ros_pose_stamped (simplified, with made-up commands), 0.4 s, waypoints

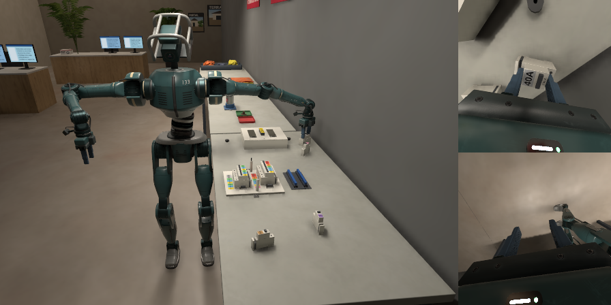R 330 -413 145, -1 0 -100, -100 0 1, 58. L -79 798 62, -1 1 -100, -56 83 1, 43. Base. Camera 1630 165 752, -90 7 -42, 8 100 0
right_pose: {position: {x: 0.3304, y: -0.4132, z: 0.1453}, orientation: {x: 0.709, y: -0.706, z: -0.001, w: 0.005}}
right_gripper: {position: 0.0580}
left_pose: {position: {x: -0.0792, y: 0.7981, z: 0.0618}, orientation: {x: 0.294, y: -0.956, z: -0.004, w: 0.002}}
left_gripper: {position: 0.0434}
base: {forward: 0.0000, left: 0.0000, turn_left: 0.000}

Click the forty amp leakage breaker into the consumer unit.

right_pose: {position: {x: 0.3303, y: -0.4128, z: 0.1455}, orientation: {x: 0.709, y: -0.706, z: -0.001, w: 0.005}}
left_pose: {position: {x: -0.0714, y: 0.7864, z: 0.1301}, orientation: {x: 0.269, y: -0.963, z: 0.001, w: 0.002}}
left_gripper: {position: 0.0320}
base: {forward: 0.0002, left: 0.0000, turn_left: 0.000}
